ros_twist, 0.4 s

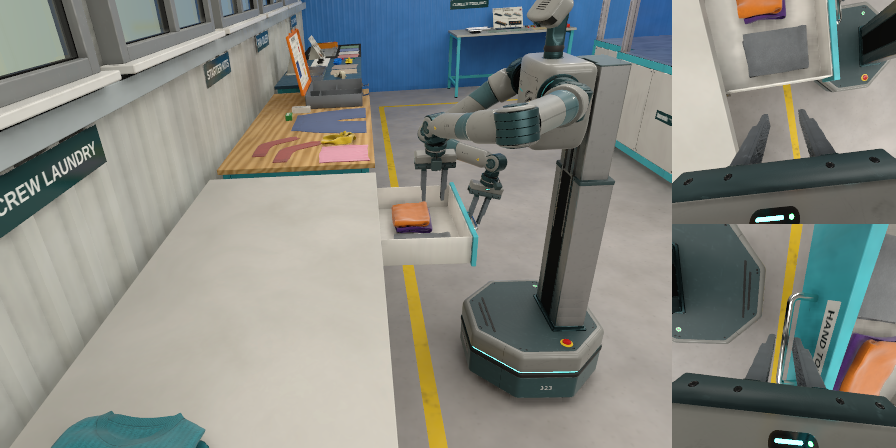R 263 -65 704, 26 0 -96, 96 0 26, 30. L 482 252 962, 0 -14 -99, -100 0 0, 50. Base. Camera 693 1739 1632, 7 -89 -46, -100 -5 -6

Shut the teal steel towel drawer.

right_twist: {linear: {x: 0.000, y: 0.002, z: 0.001}, angular: {x: 0.00, y: 0.00, z: 0.00}}
right_gripper: {position: 0.000}
left_twist: {linear: {x: 0.000, y: 0.000, z: 0.000}, angular: {x: 0.00, y: 0.00, z: 0.00}}
left_gripper: {position: 0.050}
cmd_vel: {linear: {x: 0.000, y: 0.000}, angular: {z: 0.000}}
